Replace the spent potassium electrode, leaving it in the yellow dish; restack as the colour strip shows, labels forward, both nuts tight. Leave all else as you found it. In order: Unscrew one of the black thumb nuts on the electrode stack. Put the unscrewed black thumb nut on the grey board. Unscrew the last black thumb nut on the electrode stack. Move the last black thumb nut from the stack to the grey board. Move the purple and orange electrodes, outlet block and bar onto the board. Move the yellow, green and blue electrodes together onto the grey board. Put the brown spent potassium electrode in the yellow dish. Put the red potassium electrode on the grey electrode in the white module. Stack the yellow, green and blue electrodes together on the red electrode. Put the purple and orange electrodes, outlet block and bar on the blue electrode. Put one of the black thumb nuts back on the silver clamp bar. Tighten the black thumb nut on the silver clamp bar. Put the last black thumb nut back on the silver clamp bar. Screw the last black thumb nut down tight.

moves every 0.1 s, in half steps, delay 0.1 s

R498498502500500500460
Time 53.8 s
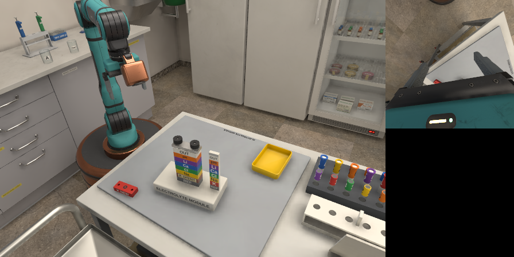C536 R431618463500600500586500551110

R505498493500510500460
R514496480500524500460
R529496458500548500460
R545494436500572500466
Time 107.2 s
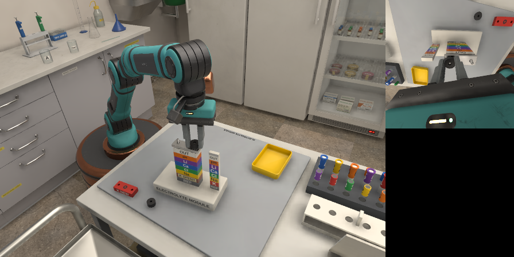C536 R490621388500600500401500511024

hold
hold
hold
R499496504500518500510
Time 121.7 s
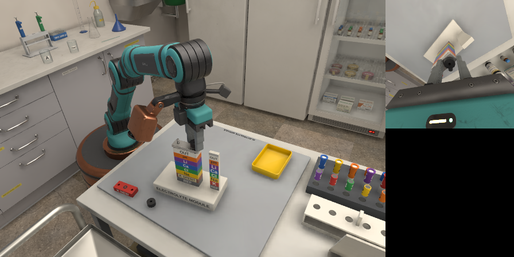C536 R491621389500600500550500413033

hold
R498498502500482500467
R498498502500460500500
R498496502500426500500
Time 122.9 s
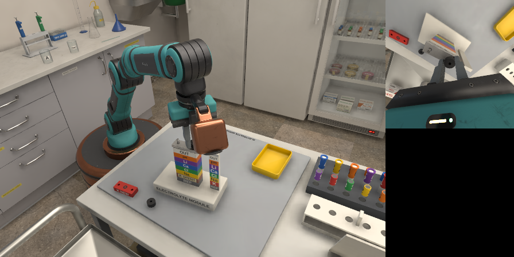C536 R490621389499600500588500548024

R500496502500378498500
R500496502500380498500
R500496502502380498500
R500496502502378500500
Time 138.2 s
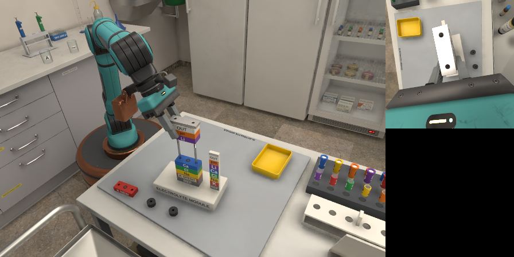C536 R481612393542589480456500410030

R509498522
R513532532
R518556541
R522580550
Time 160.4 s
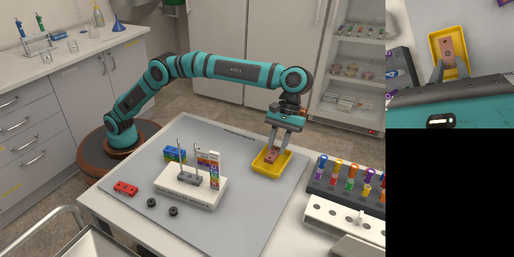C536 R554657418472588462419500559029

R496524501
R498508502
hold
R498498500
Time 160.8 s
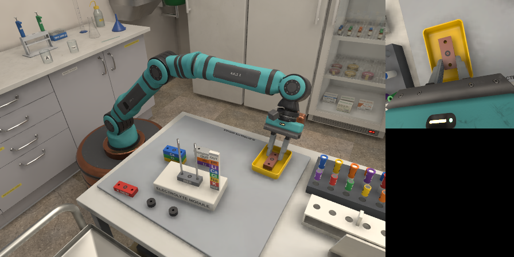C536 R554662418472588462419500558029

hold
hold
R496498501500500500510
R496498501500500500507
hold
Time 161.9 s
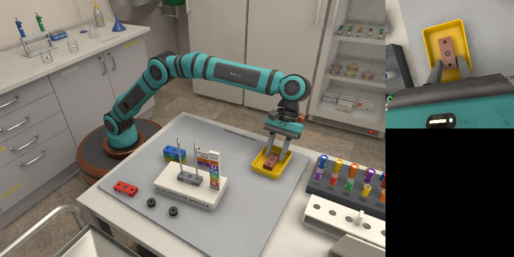C536 R554661418472588462419500558043

R494432499500502498500
R480440501500514498500
R461452501500532500500
R430460500503560497500
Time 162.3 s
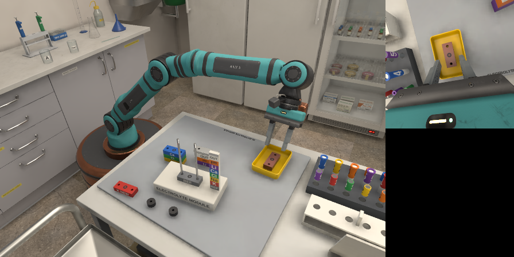C536 R553649418472589463420500561044

R403462500506586490500
R384458502510604479500
R380456503510610471500
R383454500508612463500
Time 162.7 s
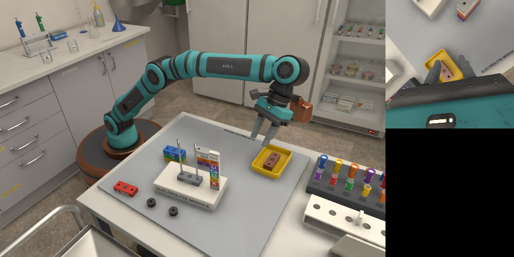C536 R537642418464592483460501592044

R387454497501612461500
R386454495493612463500
R386454493488614468500
R385454491487614480500
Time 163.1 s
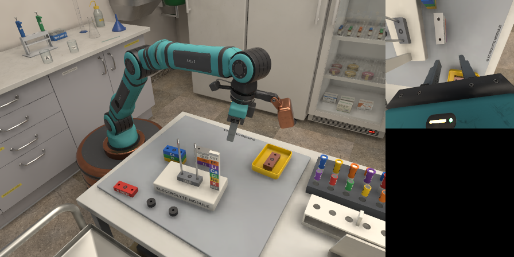C536 R515634417484599505533501594044

R383454490492614492500
R381456490504612501500
R379458493516612507500
R384464494528612506500
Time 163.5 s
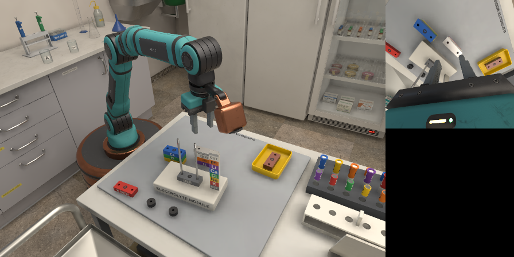C536 R493626416497600507589499545044

R388474493535612502500
R393484488538612495500
R397496483537612490500
R404512475531612485500
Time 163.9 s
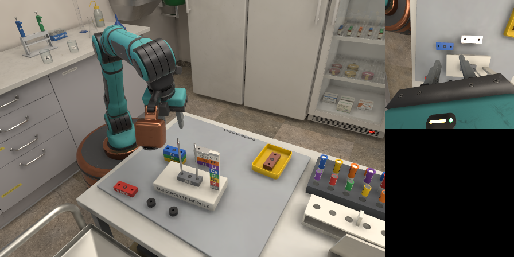C536 R469621413513595529592498462044

R408528468523612482500
R412546459511610487500
R415560452505608495500
R419572449500606500500
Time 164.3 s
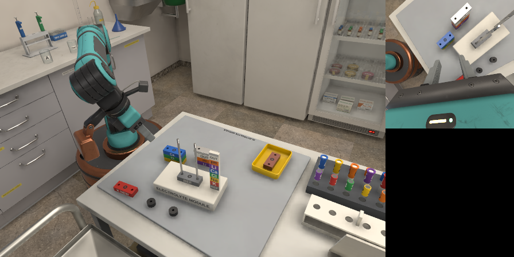C536 R451628406543588520542500409044

R420576449498602502500
R423574452498594502500
R430568455498584502500
R450558468497560503500
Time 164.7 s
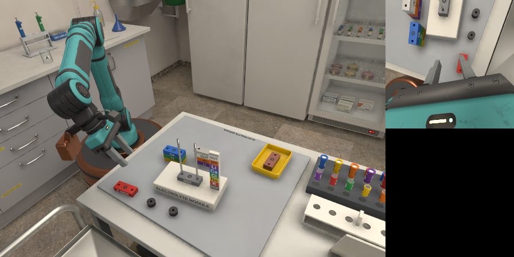C536 R438641397547588494484501401044

R471548482497536503500
R488542494
R498538500
R500524502
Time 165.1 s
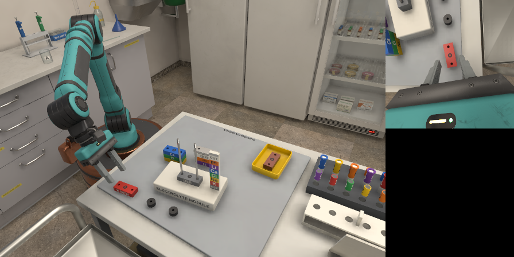C536 R430651393543588479456500410044

R501508504500500500500
hold
hold
hold
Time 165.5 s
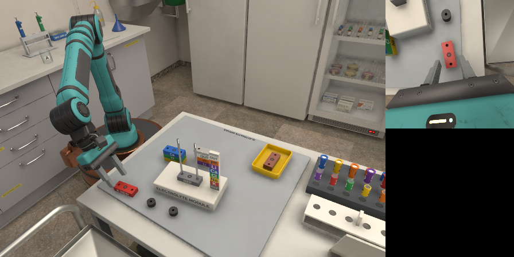C536 R430655393543588479456500410044

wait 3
R502498502
R505498503
hold
hold
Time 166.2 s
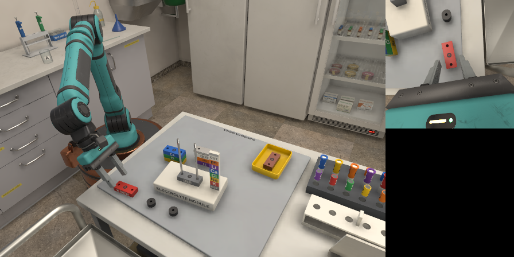C536 R431655393542588479456500410044

hold
R501506504
R501518504
R501526504
R501530504
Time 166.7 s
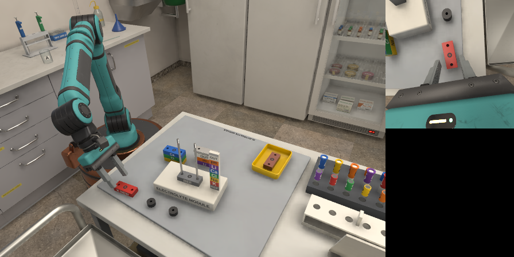C536 R431656393542588479456500410044

R501526504
R501520504
R500510502
hold
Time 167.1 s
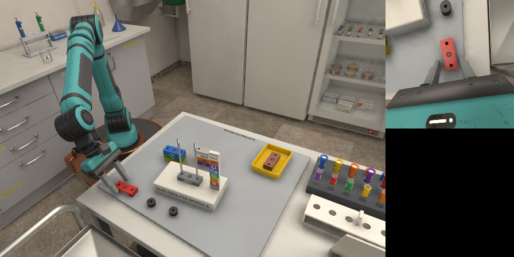C536 R431662393543588479456500410044

hold
hold
R500498502500500500460
R500498502500500500460
R500498502500500500460
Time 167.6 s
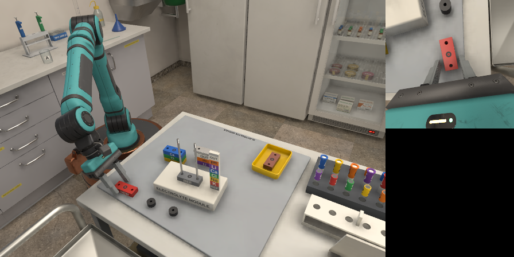C536 R431663393542588479456500410041

hold
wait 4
R501480504
R503462503
R515442503
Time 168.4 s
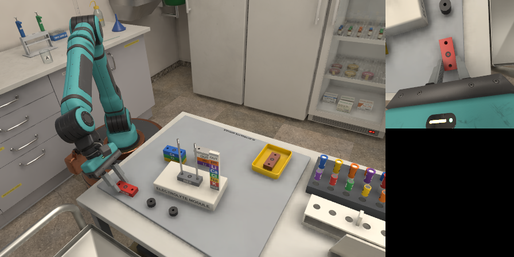C536 R431661393542588480456501410029

R531432501
R551420499
R563410498
R571406498
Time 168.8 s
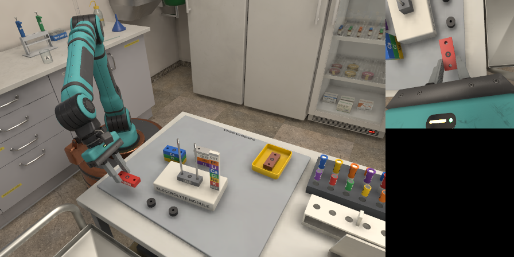C536 R436650393542588480456500410029

R572406500
R576408501
R578408501
R582412502498498500500
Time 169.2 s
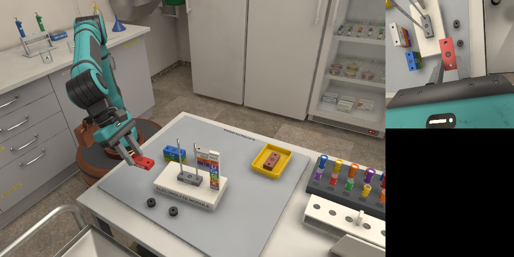C536 R450633392542588480456500410029

R585418503
R589430504500498498500
R592442508
R582460508
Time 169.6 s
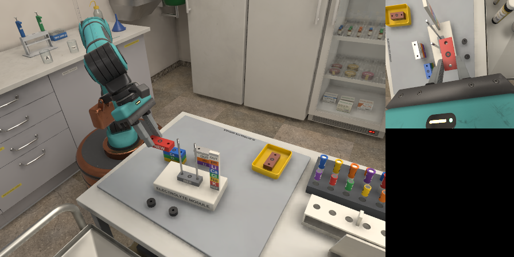C536 R466617392542589480456500410029

R567478507
R546496506
R528510504
R513508503
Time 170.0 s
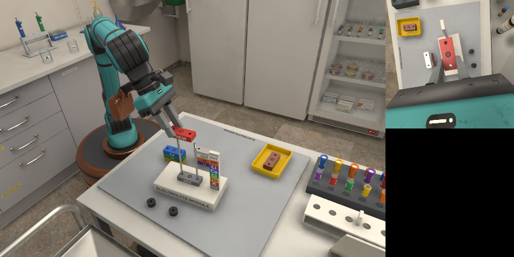C536 R479613393542588480457500410029

hold
R498498502500498500500
hold
hold
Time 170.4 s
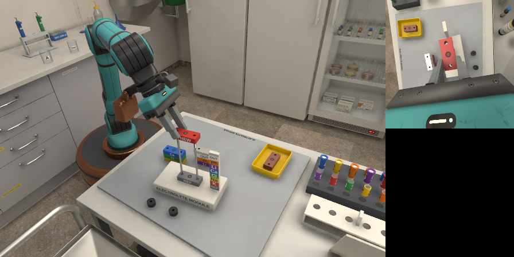C536 R481614393543588480457500410029

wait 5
R498498502
hold
hold
hold
R500504502
R500514502500502500500
R498522502
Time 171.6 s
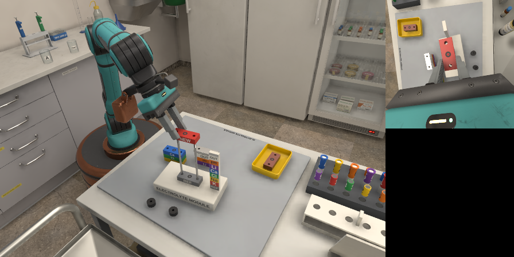C536 R481615393543588480457500410029

R498528502
R498540500
R500556500
R500572502
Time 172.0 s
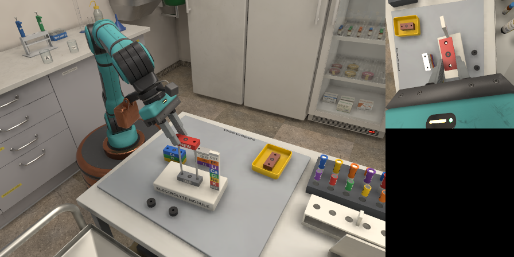C536 R481621393543588480457500410030

R498582502
R498586502
R498584502
R498572502
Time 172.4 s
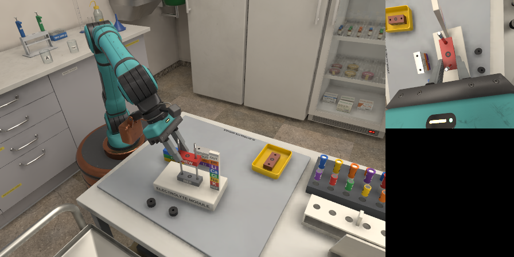C536 R481638393543588480457500410029

R498558502
R498540502
R498524502
R500510502
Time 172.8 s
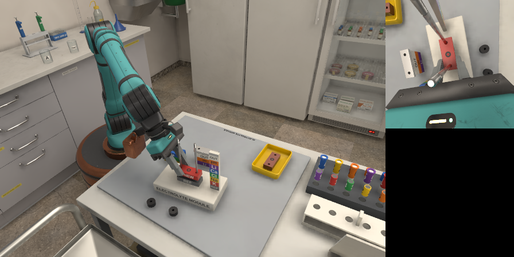C536 R481649393543588480457500410029

hold
hold
hold
R498498502500500500515
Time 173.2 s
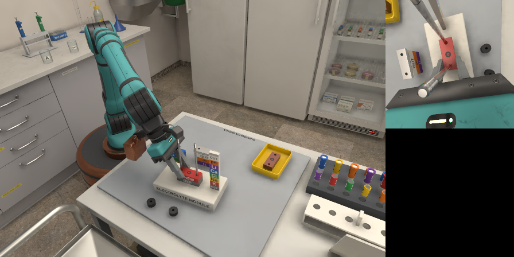C536 R481650393542588480457500410029

hold
hold
R500496502
hold
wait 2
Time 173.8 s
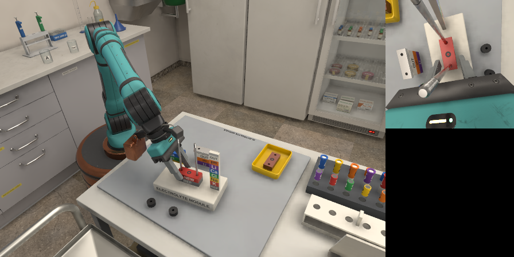C536 R481650393542588480457500410044

R484492510
R467486518
R452478534
R449474547
R456476568
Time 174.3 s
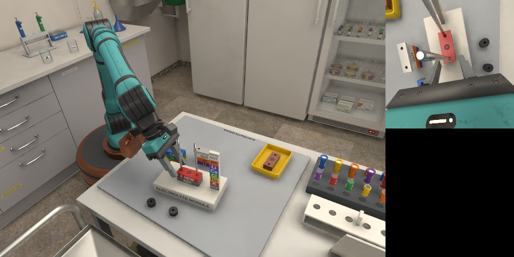C536 R476648396542588480457500410044

R468478585
R478480600
R481480603
R484488590
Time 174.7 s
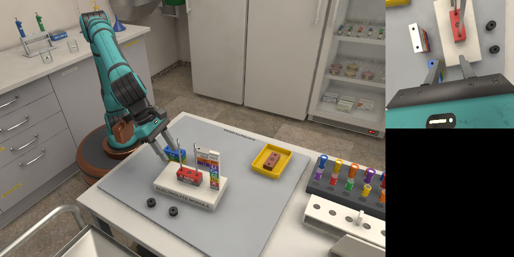C536 R469644413543588480456500410044

R489498568
R493512541
R497520521
R498516509
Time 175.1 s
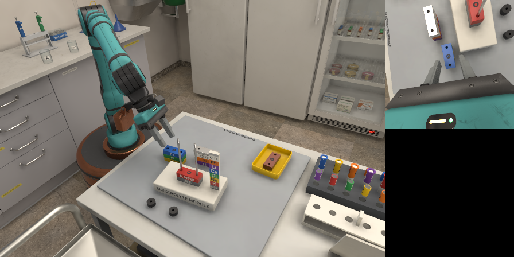C536 R467644424542588479456500410044

R499506504
hold
hold
hold
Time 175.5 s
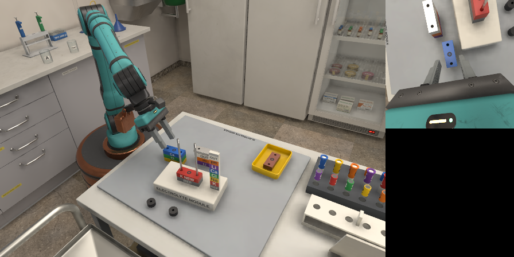C536 R467647425542588480457500410044

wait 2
R500510502500502500500
R500524502
R500542502
R500552500
R498552500
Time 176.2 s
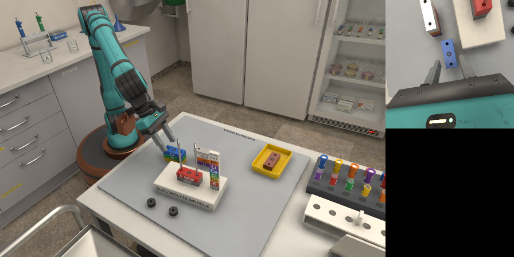C536 R467651425542588480456500410044

R498546502
R498534502
R500526502
R500514502
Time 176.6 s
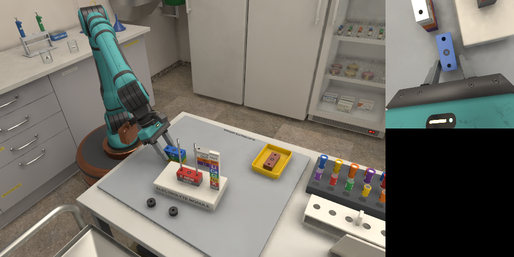C536 R467661425542588480456500410044

hold
hold
hold
R498498500498500500460
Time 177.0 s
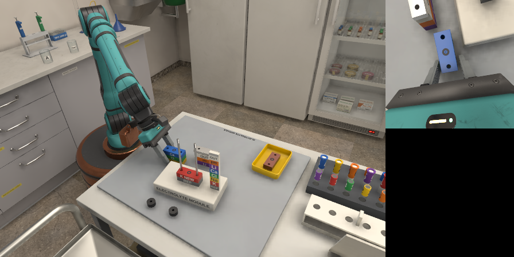C536 R467663425542588480456500410044

R498498500498500500460
R498498502500500500466
hold
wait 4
R500484502
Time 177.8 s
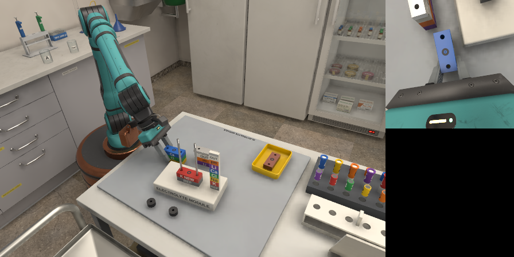C536 R467663425542588479456500410030

R502468500
R505446493
R511432483
R518418471
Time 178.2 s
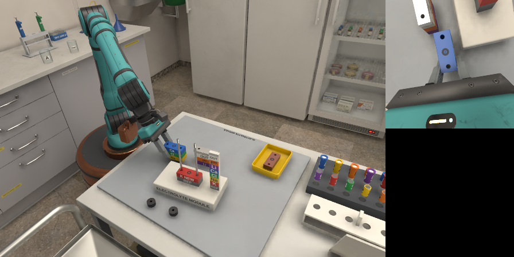C536 R467656424542588479456500410030

R524408462
R529400454
R530398452
R530398450
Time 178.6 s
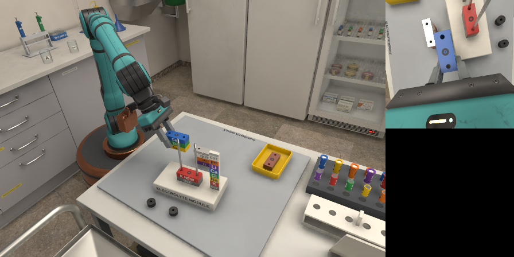C536 R472639417542589480456500410030

R528398451
R528404451
R523414450
R517434451
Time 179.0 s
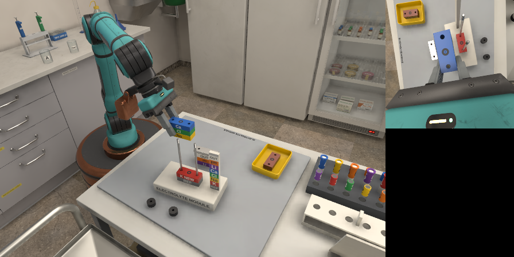C536 R478619406542589480456500410030

R512454454
R508472455
R507486457
R505500466
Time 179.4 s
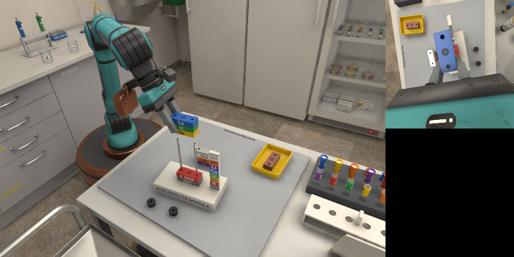C536 R480613397542589480456500410030

R501508479
R500508492
R500502498
hold
